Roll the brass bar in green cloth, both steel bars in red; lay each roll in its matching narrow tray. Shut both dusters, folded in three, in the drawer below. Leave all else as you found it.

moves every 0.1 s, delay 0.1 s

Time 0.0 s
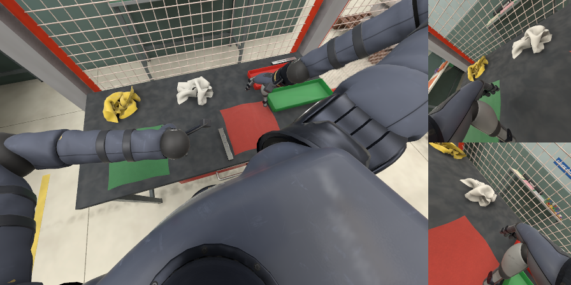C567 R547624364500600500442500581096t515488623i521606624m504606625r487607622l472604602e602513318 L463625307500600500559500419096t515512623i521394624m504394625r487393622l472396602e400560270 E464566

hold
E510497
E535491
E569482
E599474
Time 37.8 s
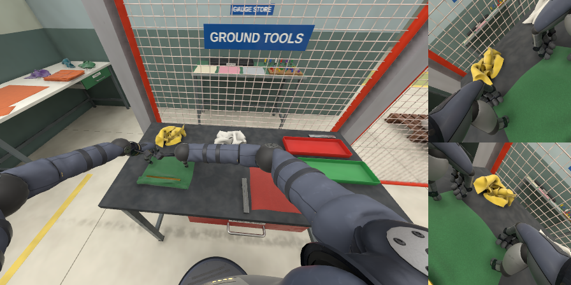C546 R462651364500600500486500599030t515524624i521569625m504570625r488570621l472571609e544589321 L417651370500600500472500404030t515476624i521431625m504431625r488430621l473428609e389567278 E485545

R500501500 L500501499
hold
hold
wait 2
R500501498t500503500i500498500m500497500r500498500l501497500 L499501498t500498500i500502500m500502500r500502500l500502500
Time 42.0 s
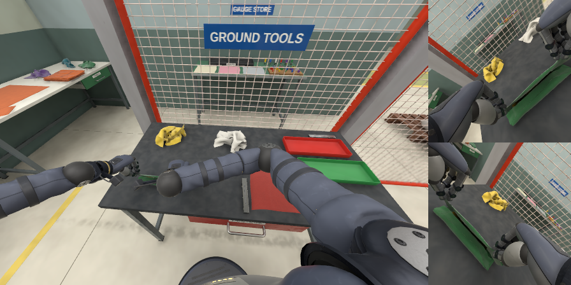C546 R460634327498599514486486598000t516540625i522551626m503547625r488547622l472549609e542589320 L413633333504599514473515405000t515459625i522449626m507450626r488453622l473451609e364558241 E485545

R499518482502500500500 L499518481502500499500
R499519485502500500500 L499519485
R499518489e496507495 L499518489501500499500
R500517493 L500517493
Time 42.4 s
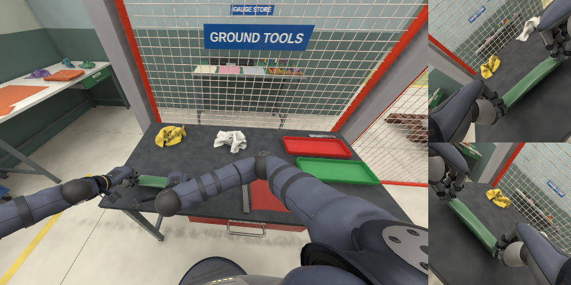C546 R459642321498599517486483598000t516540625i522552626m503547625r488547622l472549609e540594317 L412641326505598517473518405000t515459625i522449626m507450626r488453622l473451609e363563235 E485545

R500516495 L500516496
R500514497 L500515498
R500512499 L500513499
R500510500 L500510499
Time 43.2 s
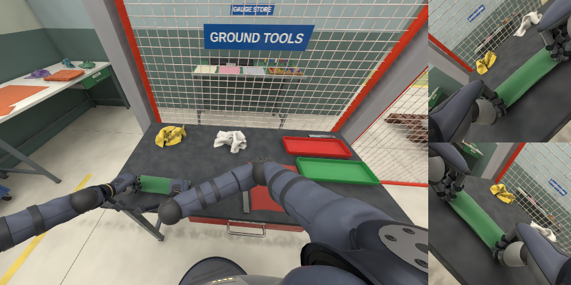C546 R459650320498599517486483598000t516540625i522552626m503547625r488547622l472549609e539598315 L412650325505598517473518405000t515459625i522449626m507450626r488453622l473451609e364568235 E485545

L500500499
hold
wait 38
R500500498 L500500498
R500500496t503530486i497484493m501496497r499504500l500504501 L499499497t503472486i498516492m498507495r499496500l499496501
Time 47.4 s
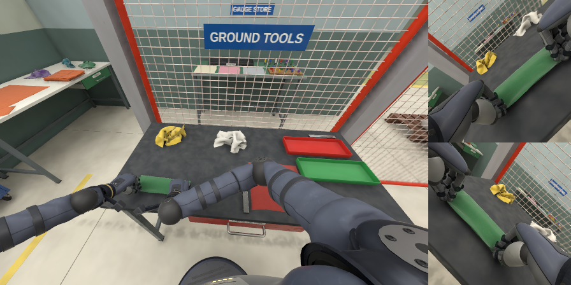C546 R459650320498599517486483598000t516540625i522552626m503547625r488547622l472549609e539598315 L412650325505598517473518405000t516460625i521449626m507450626r488453622l473451609e364568235 E485545

R501499495t501509495i499499498m501508500r499513501l499509501 L499499496t501492495i499500498m498495498r499487501l500492501
R501499495t499490499i498508499m500521502r499517501l500519500 L499499495t500510500i499492499m498490499r499483501l498483501
R501500496t498484500i495511499m501517501r500518501l500515500 L499500495t500515500i500485500m499485500r500483500l499481500
R501500496t499480501i497516499m501515500r501510499 L499499496t500518501i500484499m500485501r501490499l500487499
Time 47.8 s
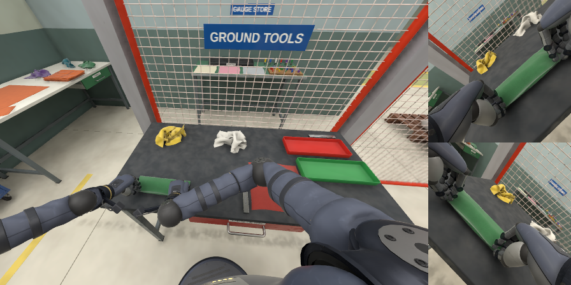C546 R459650318498599517486483598004t515539623i523556625m504560626r487560623l471561610e539599314 L411650323505598517473518405003t515462623i521444625m504443624r487440622l472440610e364568233 E485545

R501499496t500489501i498511500m500505499r501505499l501505499 L500499497t500510500i501490500m500491501r501495499
R500499496t500497500i499505500m500502499 L500499497t500503500i500497500m500497500
R500499496t500501500 L499499496t500499500m500501500r500499500e499495499
R500499496t500502500i501499500m500499500 L499499496i500501500e499495499
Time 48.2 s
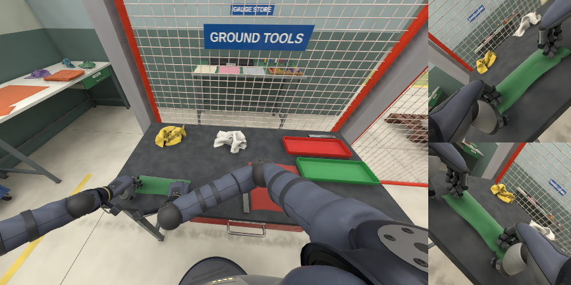C546 R460650316498599517486483598029t515524625i520569625m504568625r488567622l472569609e539599314 L411649322505598517473518405029t515475624i521432625m504432625r488433621l472431609e363568232 E485545

Li500501500e500499500
hold
hold
hold
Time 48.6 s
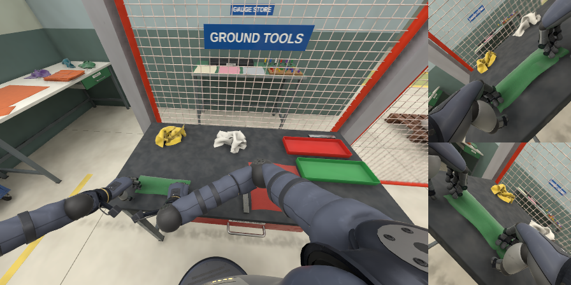C546 R460649315498599517486483598026t515526625i521568625m504567625r488568622l472569609e539599314 L411649321505598517473518405026t515474624i521433625m504433625r487432621l472431609e363567232 E485545

hold
hold
hold
R500500501
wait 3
R500493500t500492500i500508500m500509500r500509500l500509500e499495503 L499494498499500501500
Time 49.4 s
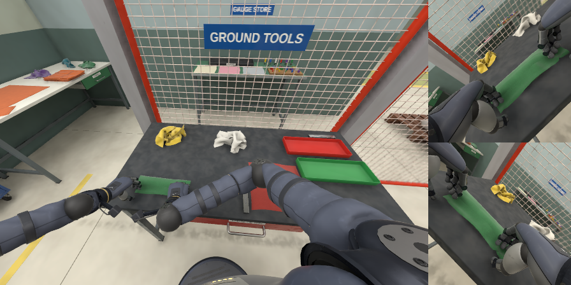C546 R460649315498599517486483598026t515526625i521568625m504567625r488568622l472569609e539599314 L411649321505598517473518405026t515474624i521433625m504433625r487432621l472431609e363567232 E485545

R500487499499501500500t500483500i500517500m500515500r500515500l500517500e498493504 L498488497
R499484499498501500500t500481500i500518500m500519500l500519500e498494504 L497484498498501501500
R498484500497502500500r500513500e497495503 L494483499497500500500
R496485503497503500500 L490482502497500500500
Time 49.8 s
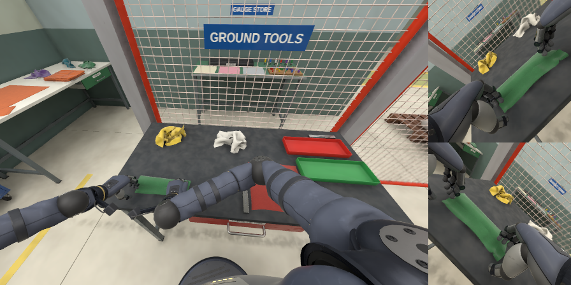C546 R459643315498599514488486598062t515508625i521585625m504586625r488583622l472589609e538596315 L409643320504599514473515405026t515474624i521433625m504433625r487432621l472431609e362561231 E485545

R493488506497504500500 L485484504497500501500
R489491510497505500500 L477486508497500501500
R485492514497505500500 L471486510497500501500
R483493517498505499500 L469486511498500501500
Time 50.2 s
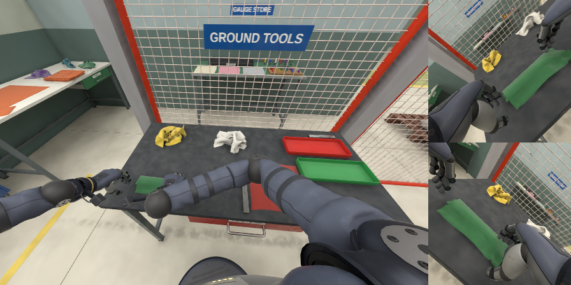C546 R454639319499600510495490599066t515506625i521587625m504587625r488588622l472590609e533595315 L399636323503599510473510404026t515474624i521433625m504433625r487432621l472431609e362553231 E485545

R482495519498505500500 L469487511497500501500e500493500
R481498519497505500500e483492499 L471488511497500501500e500498501
R481499518497506500500e481486501 L474489510497500501500
R480500519497506501500e479484501 L475489510496500501500
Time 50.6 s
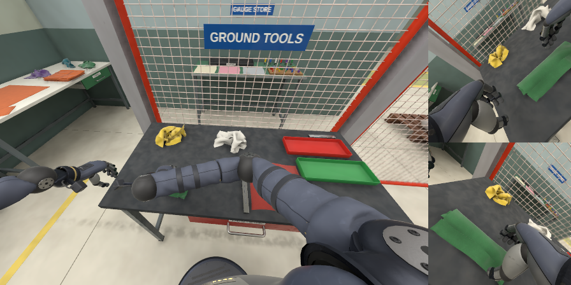C546 R446637327501600505503495600066t515506625i521587625m504587625r488588622l472590609e525591315 L386631328501600506473506404026t515474624i521433625m504433625r487432621l472431609e362551232 E485545

R479502520496506501500e478488497 L477490510496500501500
R482502517497506500500 L482492508497500501500
R486502512498504500500 L487495505498500501500
R493501506499502501500 L493497502
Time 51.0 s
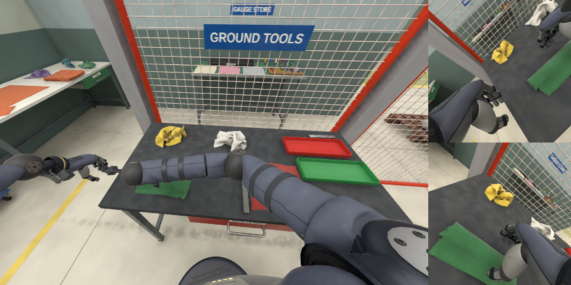C546 R438639335501600500512500599066t515506625i521587625m504587625r488588622l472590609e516587313 L378628331500600501473501404026t515474624i521433625m504433625r487432621l472431609e362550234 E485545

R499500502
hold
hold
R499503500t500504500i500495500m500496500r500496500l500496500
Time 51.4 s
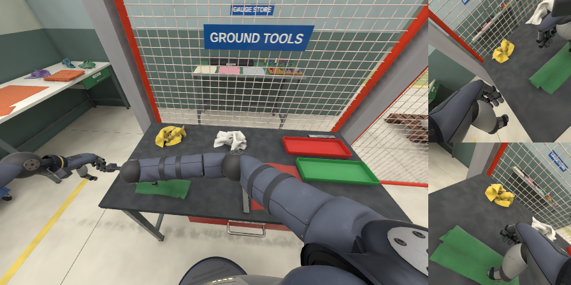C546 R437639335500600500512500599066t515506625i521587625m504587625r488588622l472590609e516587313 L377627331500600501473501404026t515474624i521433625m504433625r487432621l472431609e362550235 E485545

R498505500t500512500i500489500m500488500r500488500l500488500 L500500500
R498507500
R498508501t500504500i500495500m500495500r500495500l500496500
R499508501t500503500i500498500m500497500r500497500l500498500
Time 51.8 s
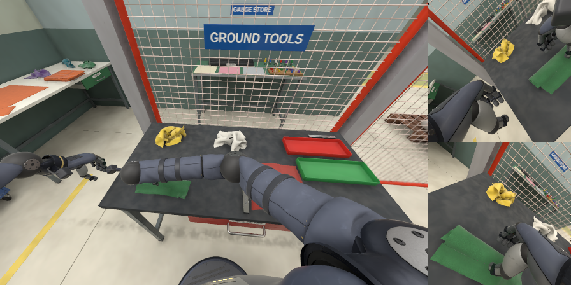C546 R437641335500600500512500599046t515516625i521577625m504577625r488577622l472579609e515588312 L377627331500600501473501404026t515474624i521433625m504433625r487432621l472431609e362550235 E485545

R499508501i500498500m500499500r500499500l500499500
R499507500t501511498i499494499m500496499
R500507500t500502500i500499500m500499500
R500506500
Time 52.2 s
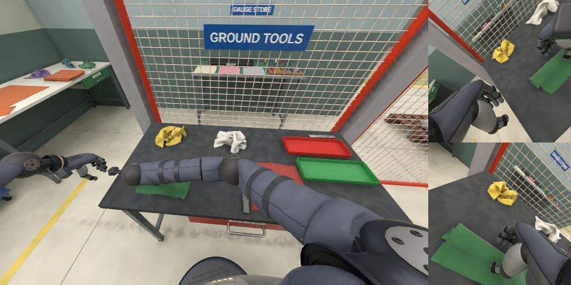C546 R436645336500600500512500599036t515522624i521573625m504574625r488576622l472578609e514590310 L377627331500600501473501404026t515474624i521433625m504433625r487432621l472431609e362550235 E485545

R500506500
R500506500t500498500
R501507500
R500507499
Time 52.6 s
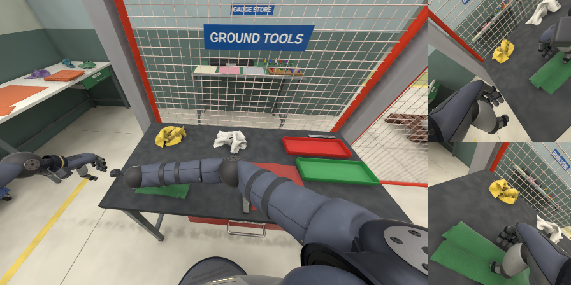C546 R436648336500600500512500599041t515519625i521575625m504575625r488576622l472578609e514590310 L377627331500600501473501404026t515474624i521433625m504433625r487432621l472431609e362550235 E485545

R500506500
R500505500
R501505500
hold
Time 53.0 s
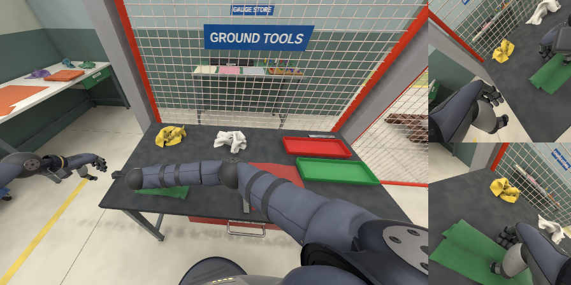C546 R436650336500600500512500599041t515519624i521575625m504575625r488576622l472578609e514592309 L377627331500600501473501404026t515474624i521433625m504433625r487432621l472431609e362550235 E485545

hold
R500500500
hold
Rt500504500i500496500m500496500r500495500l500496500
Rt500505500m500495500l500495500
Rt500505500i500495500m500495500r500494500l500495500
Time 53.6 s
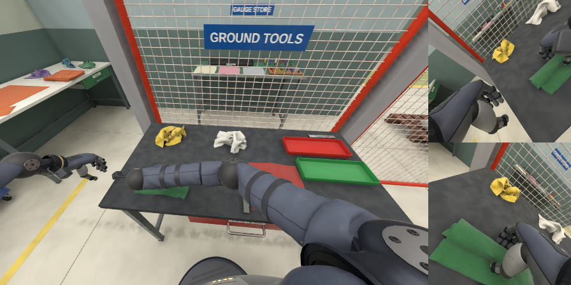C546 R436651336500600500512500599037t515520624i521572625m504572625r488573622l472575609e514592309 L377627331500600501473501404026t515474624i521433625m504433625r487432621l472431609e362550235 E485545

Rt500505500i500496500m500495500r500494500l500495500
Rt500505500i500496500m500495500r500494500l500495500
Rt500506500i500495500m500495500r500494500l500495500
Rt500502500i500495500m500494500r500493499l500495500
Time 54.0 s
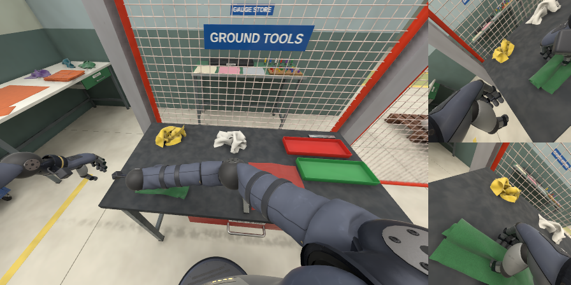C546 R436651336500600500512500599033t515520625i521569626m504569626r487568622l472569609e514592309 L377627331500600501473501404026t515474624i521433625m504433625r487432621l472431609e362550235 E485545

Ri500494500m500494499r500493499l500495500
Ri500494500m500493499r500492499l500495500
Rt500504499i500493499m500493499r500493499l500495500
Ri500492499m500493499r500493499l500495500
